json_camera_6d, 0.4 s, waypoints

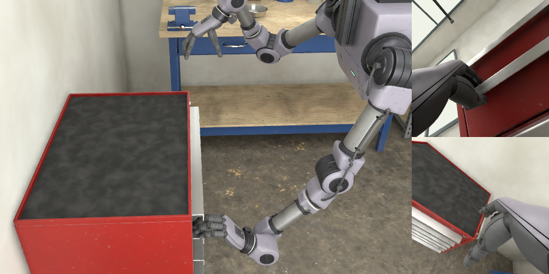R -10 -288 1561, 0 82 57, -100 3 -3, 96, tips 15 -12 123, 26 105 124, 5 106 125, -16 106 122, -40 102 103. L -23 273 1325, -99 11 3, 11 82 56, 17, tips 15 -34 125, 22 -66 126, 5 -66 126, -12 -65 122, -31 -63 110. Base. Camera 1039, 0 -82 -57
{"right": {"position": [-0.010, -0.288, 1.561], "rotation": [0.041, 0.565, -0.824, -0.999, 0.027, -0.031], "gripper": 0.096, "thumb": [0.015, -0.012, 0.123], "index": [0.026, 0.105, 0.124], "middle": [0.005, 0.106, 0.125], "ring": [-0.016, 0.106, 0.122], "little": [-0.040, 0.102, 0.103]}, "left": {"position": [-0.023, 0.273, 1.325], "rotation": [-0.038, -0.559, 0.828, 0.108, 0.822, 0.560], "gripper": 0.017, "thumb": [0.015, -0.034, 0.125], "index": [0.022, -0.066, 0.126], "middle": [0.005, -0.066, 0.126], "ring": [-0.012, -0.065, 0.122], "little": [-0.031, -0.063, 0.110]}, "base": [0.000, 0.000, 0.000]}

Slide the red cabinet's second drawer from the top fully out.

{"right": {"position": [-0.010, -0.288, 1.560], "rotation": [0.041, 0.565, -0.824, -0.999, 0.027, -0.032], "gripper": 0.096, "thumb": [0.015, -0.012, 0.123], "index": [0.026, 0.105, 0.124], "middle": [0.005, 0.106, 0.125], "ring": [-0.016, 0.106, 0.122], "little": [-0.040, 0.102, 0.103]}, "left": {"position": [-0.016, 0.274, 1.325], "rotation": [-0.038, -0.561, 0.827, 0.109, 0.820, 0.562], "gripper": 0.000, "thumb": [0.019, -0.069, 0.107], "index": [0.020, -0.044, 0.117], "middle": [0.005, -0.054, 0.121], "ring": [-0.012, -0.059, 0.119], "little": [-0.030, -0.057, 0.109]}, "base": [0.000, 0.000, 0.000]}
